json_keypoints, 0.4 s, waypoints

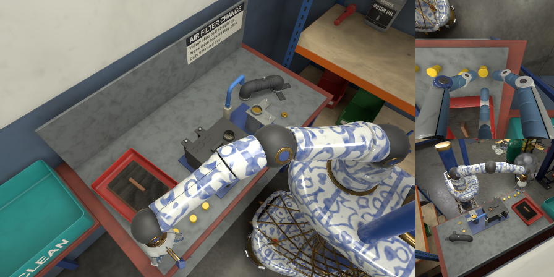R 350 559 896, 1 -1 -100, 50 87 0, 34, tips 0 -25 147, 21 12 146, -22 13 146. Base. Camera 161 575 1725, 36 -39 -85, -73 -69 1
{"arm": {"points": [348.9, 559.9, 1015.6, 337.0, 535.7, 895.6, 363.9, 582.3, 895.6], "thumb": [0.0, -25.3, 146.5], "index": [21.2, 12.1, 146.2], "middle": [-21.6, 12.7, 146.4]}, "base": [0.0, 0.0, 0.000]}

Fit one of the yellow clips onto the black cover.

{"arm": {"points": [351.5, 554.9, 971.4, 338.5, 531.5, 851.3, 365.6, 578.6, 851.5], "thumb": [0.0, -25.5, 146.6], "index": [21.5, 12.2, 146.3], "middle": [-21.2, 12.1, 146.5]}, "base": [0.0, 0.2, 0.000]}
